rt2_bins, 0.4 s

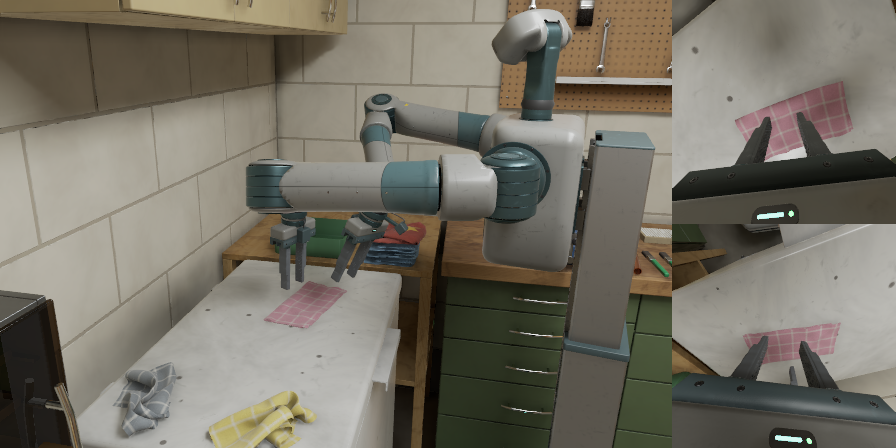R 488 -2 98, 38 4 -92, 24 96 14, 58. L 621 38 70, 5 -2 -100, -21 -98 1, 48. Base. Camera -35 1243 665, 38 -87 -30, -91 -40 1

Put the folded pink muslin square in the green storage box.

0 131 139 128 105 125 159 139 134 121 117 130 135 160 154 128 128 128
